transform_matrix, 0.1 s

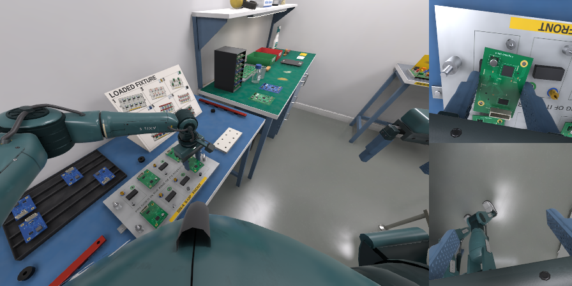R 266 -446 269, 0 0 -100, -39 -92 1, 110. L 469 45 59, -1 1 -100, -69 72 1, 51. Base. Camera 110 -9 535, 70 -7 -72, -10 -99 0
right matrix: 0.922 -0.387 -0.004 0.266 -0.387 -0.922 -0.005 -0.446 -0.002 0.006 -1.000 0.269; gripper: 0.110
left matrix: -0.724 -0.690 -0.005 0.469 -0.690 0.724 0.008 0.045 -0.001 0.009 -1.000 0.059; gripper: 0.051
base: 0.000 0.000 0.000

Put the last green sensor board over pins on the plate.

right matrix: 0.922 -0.387 -0.005 0.266 -0.387 -0.922 -0.002 -0.446 -0.004 0.004 -1.000 0.269
left matrix: -0.642 -0.767 -0.008 0.470 -0.767 0.642 0.002 0.032 0.003 0.007 -1.000 0.048; gripper: 0.041
